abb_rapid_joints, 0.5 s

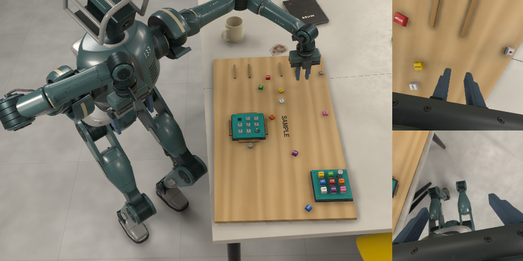R joints 142 41 -101 112 -46 98 -110, 322 -144 374, 0 0 -100, 0 -100 0, 110. L joints 84 90 -94 83 -88 80 -44, 361 591 70, 0 -1 -100, 60 80 -1, 26. Torso joints 311. Base. Camera 1239 -591 1450, -53 38 -76, 66 75 -8
T_ROB_R: MoveAbsJ [141.6,40.9,-101.3,111.6,-45.7,97.7,-110.1], vmax, fine, tool0;
T_ROB_R: g_MoveTo 110.0;
T_ROB_L: MoveAbsJ [83.9,89.7,-94.3,83.0,-88.0,79.9,-43.7], vmax, fine, tool0;
T_ROB_L: g_MoveTo 25.6;
Set_torso [310.5];
Set_base [0.0,0.0,0.0];

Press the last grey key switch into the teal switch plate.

T_ROB_R: MoveAbsJ [141.4,40.9,-101.1,111.7,-45.8,97.8,-109.9], vmax, fine, tool0;
T_ROB_L: MoveAbsJ [87.5,79.8,-103.0,50.1,-79.9,77.8,-66.1], vmax, fine, tool0;
Set_base [0.0,-0.1,0.0];
